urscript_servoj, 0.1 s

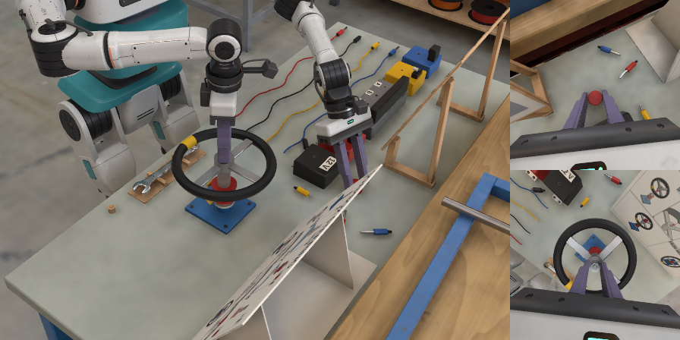R joints 98 27 -89 73 -84 96 3, 553 -167 177, 0 0 -100, 67 -74 0, 26. L joints 73 10 -74 48 -124 63 28, 720 97 26, 46 -8 -88, -18 -98 0, 35. Torso joints 354. Base. Camera 1226 -820 997, -49 54 -68, 72 69 3
servoj([1.7156, 0.4789, -1.5620, 1.2722, -1.4716, 1.6836, 0.0586]) # right
rq_move(203) # right
servoj([1.2679, 0.1820, -1.2899, 0.8393, -2.1685, 1.0933, 0.4969]) # left
rq_move(186) # left
set_torso([0.354])
set_base([0.000, 0.000, 0.0000])

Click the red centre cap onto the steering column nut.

servoj([1.7046, 0.4773, -1.5435, 1.2635, -1.4781, 1.6949, -0.3831]) # right
servoj([1.2656, 0.1781, -1.2905, 0.8294, -2.1669, 1.0913, 0.4938]) # left
rq_move(254) # left
